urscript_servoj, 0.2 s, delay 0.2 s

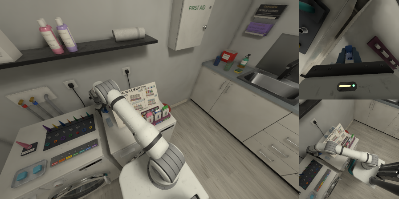R joints -19 63 65 -2 51 -27, 711 219 44, 1 -2 -100, 73 -69 2, 21. Torso joints 604. Base. Camera -4 112 787, 62 -32 -71, -46 -89 0
servoj([-0.3322, 1.1053, 1.1422, -0.0285, 0.8925, -0.4637])
rq_move(206)
set_torso([0.604])
set_base([0.000, 0.000, 0.0000])

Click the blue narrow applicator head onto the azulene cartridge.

servoj([-0.4164, 0.9186, 1.3674, -0.1340, 0.9140, -0.3058])
rq_move(254)
